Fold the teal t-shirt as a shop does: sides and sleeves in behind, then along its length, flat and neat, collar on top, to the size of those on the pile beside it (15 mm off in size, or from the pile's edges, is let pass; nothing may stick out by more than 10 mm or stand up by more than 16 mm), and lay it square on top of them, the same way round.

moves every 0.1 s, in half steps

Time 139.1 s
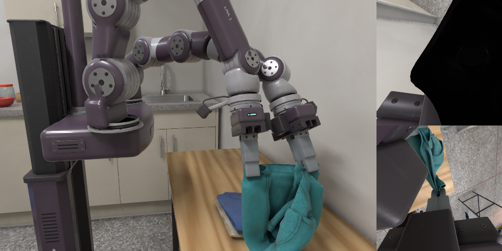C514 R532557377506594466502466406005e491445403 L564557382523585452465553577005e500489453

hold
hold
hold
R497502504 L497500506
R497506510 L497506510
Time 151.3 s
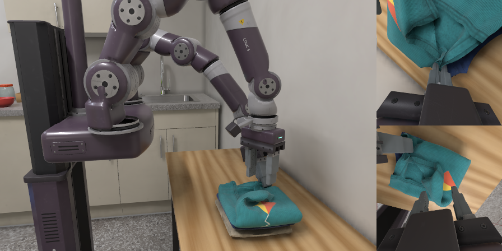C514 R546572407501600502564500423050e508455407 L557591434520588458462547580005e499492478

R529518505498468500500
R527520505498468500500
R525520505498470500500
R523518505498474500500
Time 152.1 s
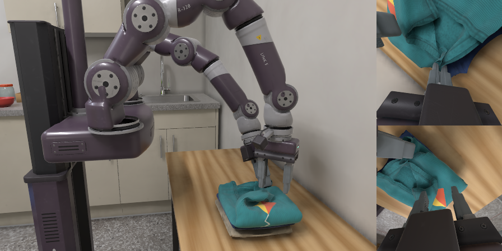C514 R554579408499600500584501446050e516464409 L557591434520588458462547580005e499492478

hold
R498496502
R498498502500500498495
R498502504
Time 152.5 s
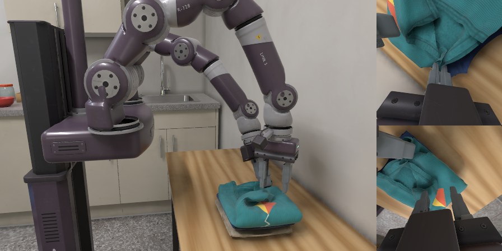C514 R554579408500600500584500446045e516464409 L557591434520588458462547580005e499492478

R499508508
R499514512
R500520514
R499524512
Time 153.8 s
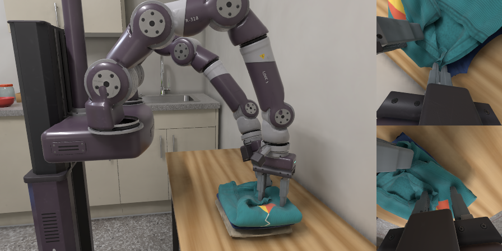C514 R554590411500600500584500446045e521472411 L557591434520588458462547580005e499492478

R493498505500500500493
R489498507
R487498508500500500493
R489498507
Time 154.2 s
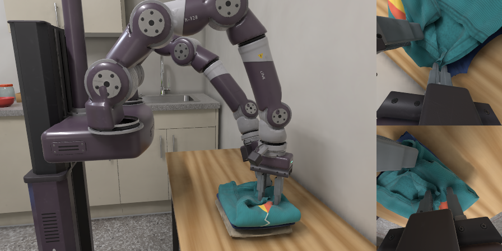C514 R552590412500600500584500446031e520471411 L557591434520588458462547580005e499492478

R493498505500500500493
hold
R498498502500500500497
hold
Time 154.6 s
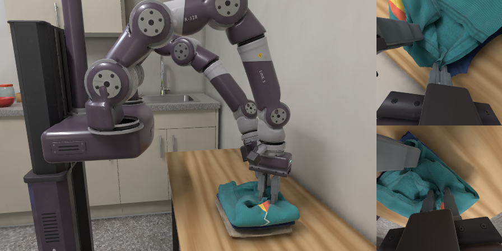C514 R552590413500600500584500446021e520471412 L557591434520588458462547580005e499492478

hold
R504496498498500496521
R507496495495500493500
R509494495492500487500
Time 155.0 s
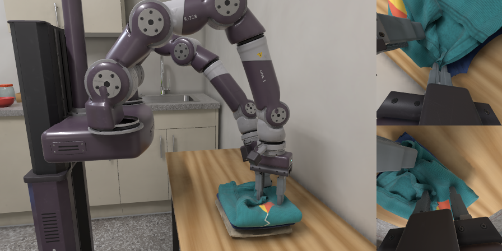C514 R553590412503600498584496446042e520471412 L557591434520588458462547580005e499492478

R509494495490500483500
R506492497490500481500
R502492502490500483500
R500492504490500483500
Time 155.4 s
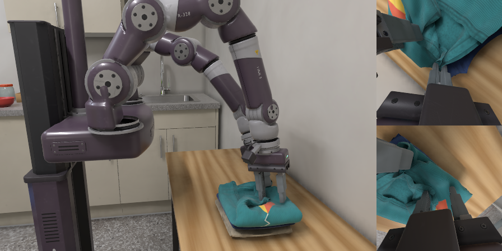C514 R555589411515598490583482447042e516469414 L557591434520588458462547580005e499492478

R498494502488500481500
R494496503488500481500
R493494505490500481500
R492496503492500485500
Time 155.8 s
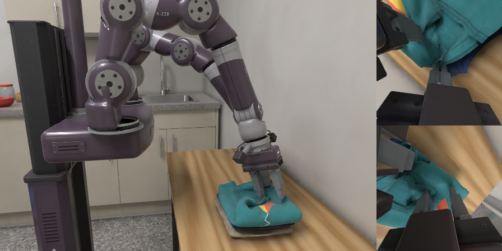C514 R555588411529594482579466450042e505473416 L557591434520588458462547580005e499492478

R492498503493500491500
hold
R496500502498500498500
hold
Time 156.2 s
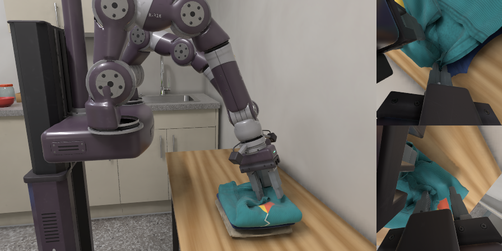C514 R554588412531593480578463450042e501475417 L557591434520588458462547580005e499492478

hold
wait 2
R498498500
R492500503500500500493
R485504510
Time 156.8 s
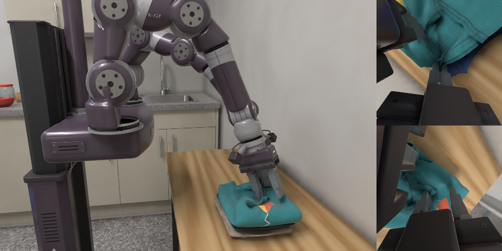C514 R554588412531593480578463450040e500475417 L557591434520588458462547580005e499492478

R483504510
R489502505500500500493
hold
R498500502500500500493
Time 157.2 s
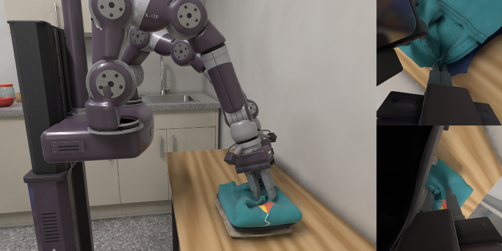C514 R552589413531593480578463450028e499476418 L557591434520588458462547580005e499492478

hold
hold
hold
hold
R498500500500500500493
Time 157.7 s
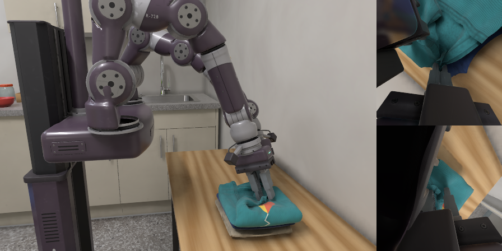C514 R552589413531593480578463450014e499476418 L557591434520588458462547580005e499492478

R496502502
R494502503500500500495
R494502503
R494500503500500500497
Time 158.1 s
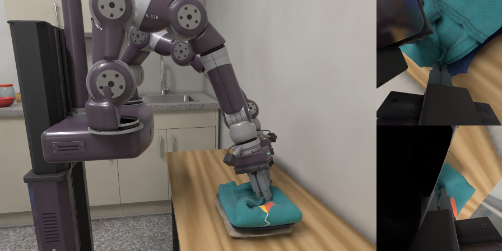C514 R551590413531593480578463450003e499476418 L557591434520588458462547580005e499492478

R495500505
R496500502500500500497
hold
hold
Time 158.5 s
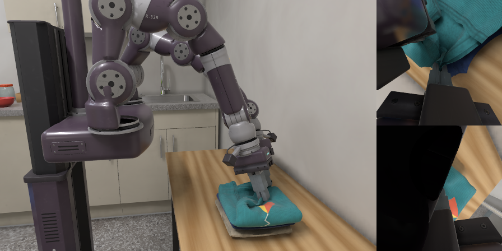C514 R551590414531593480578463450002e498476418 L557591434520588458462547580005e499492478

R498498500500500500504
hold
R494492503
R492484503
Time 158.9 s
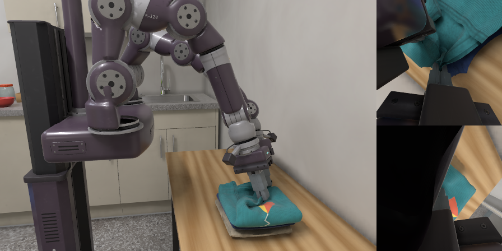C514 R550589414531593480578463450003e498476418 L557591434520588458462547580005e499492478

R492480503
R494480503
R494480503
R494482503
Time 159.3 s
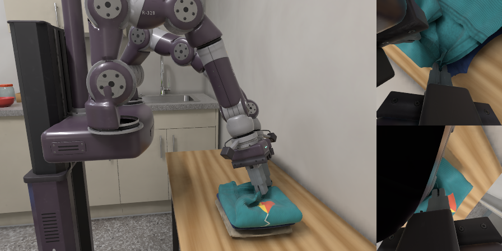C514 R549585414531593480578463450003e497472418 L557591434520588458462547580005e499492478

R494488503
hold
hold
hold
R494494503
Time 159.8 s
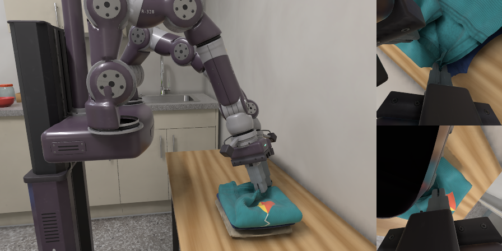C514 R549584414531593480579463450003e496471418 L557591434520588458462547580005e499492478

R489488505502502500500
R481484508502504502500
R475480509502506504500
R469482512503506506500
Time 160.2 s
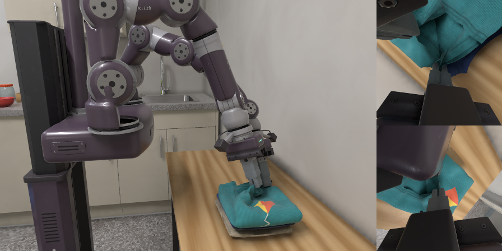C514 R545581416529594481577465447003e494468419 L557591434520588458462547580005e499492478

R468484516503506506500
R466488518503506506500
R466494518503508506500
R466498520503510506500
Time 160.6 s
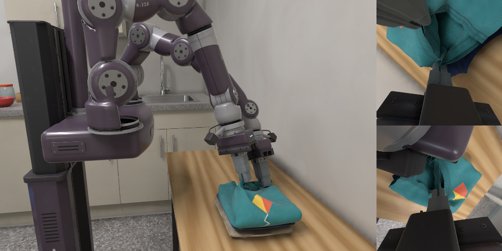C514 R538579419525595481576469443003e492464420 L557591434520588458462547580005e499492478

R466504522502510504500
R467506524502510502500
R467510524500510502500
R471512524500510502500
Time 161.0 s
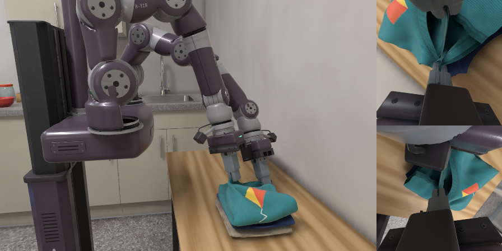C514 R531581424522595480572470437003e489465423 L557591434520588458462547580005e499492478

R475514523500510500500
R479516523500510500500
R480518519500510500500
R484516514500508500500
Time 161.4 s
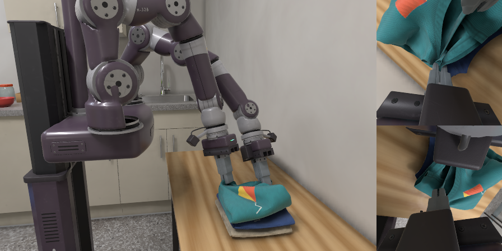C514 R528585428520595478567470432003e488468427 L557591434520588458462547580005e499492478

R489510509500506498500
R495504505
hold
hold
hold
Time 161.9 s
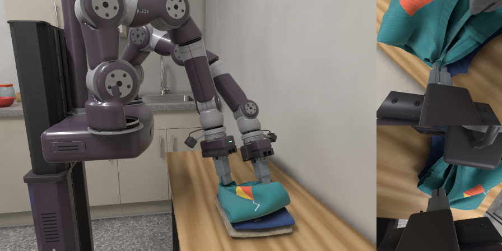C514 R527586429521595477566469431003e488469428 L557591434520588458462547580005e499492478

R500500502502504502500 L498498500502500500518
R504500503504508503500 L498498500504500502500
R506500503506510503500 L498498500504500502500e500500498
R508500503506510503500 L496498500504500502500e496506498
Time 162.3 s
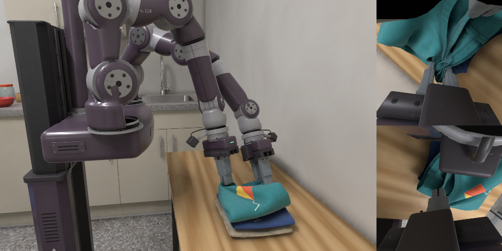C514 R528586430518596479563472427003e490469428 L557591434519589460462545581023e499492478

R506500503506508501500 L496498500504500502500
R507498505506508501500 L498498502504500502500
hold
L498498500
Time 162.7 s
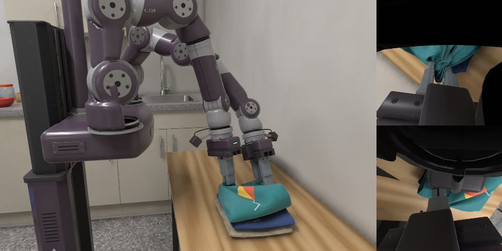C514 R529586430515597482559476423003e493468427 L557591435518591462462542582023e499492477

hold
hold
hold
L499500506502502500500
L497500510506502501500
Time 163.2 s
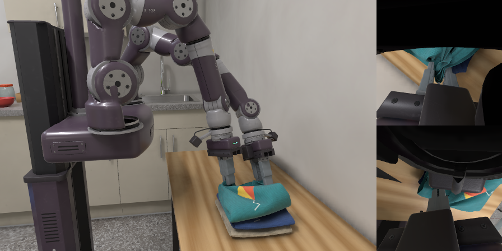C514 R529586430515597482559476423003e493468427 L557591435518591462462542583023e499492477

L496502517508502503500
L495504523513502505500
L494504531515502506500
L494498535517502506500
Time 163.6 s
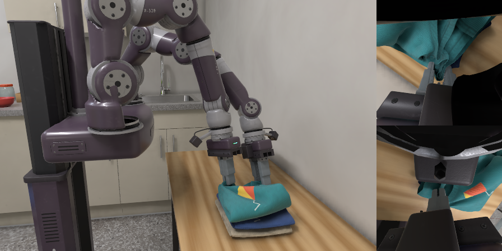C514 R529586430515597482559476423003e493468427 L556592439515594470462533586023e501491477

L492494537517502504500
L494490533517504504500
L497474525516504502500
L500458518516502500500
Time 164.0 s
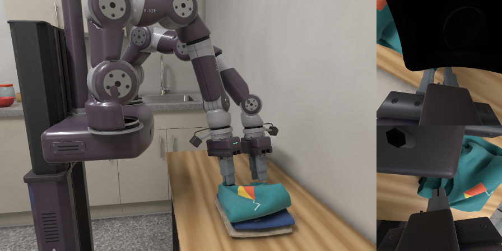C514 R529586430515597482559476423003e493468427 L556590446511597481463522590023e501487477

L501452506514500498500
L502454496512500499500
L503460488510500501500
L504466483508500501500
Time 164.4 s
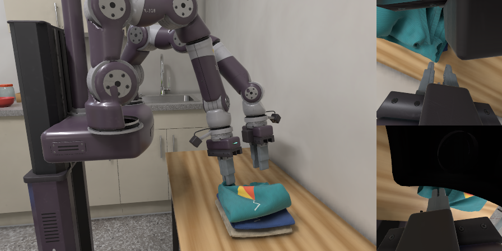C514 R529586430515597482559476423003e493468427 L556580446512599489463515592023e499482475

L504474483506500501500
L503482488504500500500
L499490494
hold
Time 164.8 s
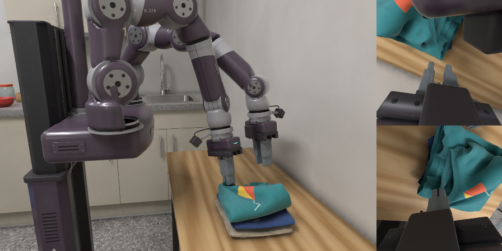C514 R529586430515597482559476423003e493468427 L557577443512599492463511592023e499481473

L498498500
hold
R498498500500502500500 L498498502
R498498502 L501496510500494500500
R499498506500504500500 L502492520500488500500
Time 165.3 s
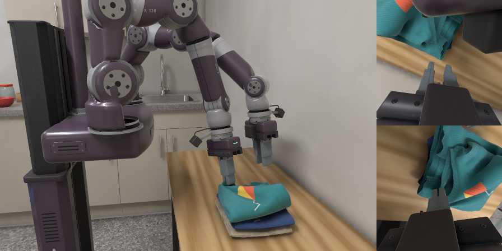C514 R529586430515597482559476423003e493468428 L558577444512599493462511592023e499481474

R501496512500504500500 L506488532500482500500
R502496514500506500500 L509484541498476500500
R502496514500508500500 L509484543498472502500
R499498512500508500500 L507486541500470502500
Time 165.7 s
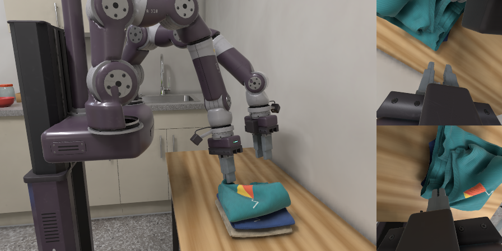C514 R530586433514597481555476420003e493469429 L559574451512599493447512584023e499478477

R499498512500506500500 L507488537500470500500
R499498512500506500500 L504490536498470500500
R501498512500506500500 L502490534498472502500
R501500512500506500500 L504488532498472502500
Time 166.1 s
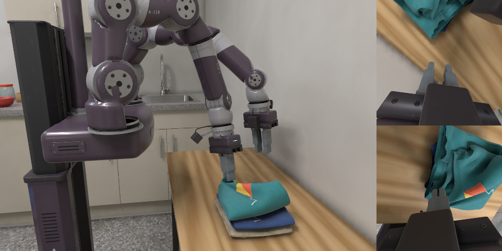C514 R530586435513597480552476418003e494469431 L561572459513599495431513571023e499476481

R499500510500506500500 L504490530498472500500
R499500510500506500500 L501492526498472500500
R499500508 L498494520498478500500
R498500504502504500500 L498496514498484500500
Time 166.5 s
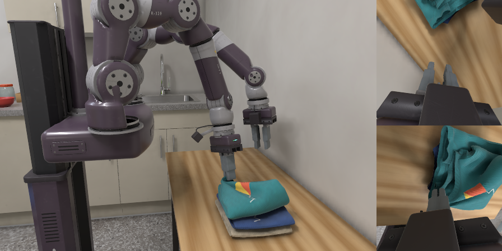C514 R531586437512597479549476416003e494470432 L561571464513599496418513556023e499475484

R498500502
L498498502
hold
hold
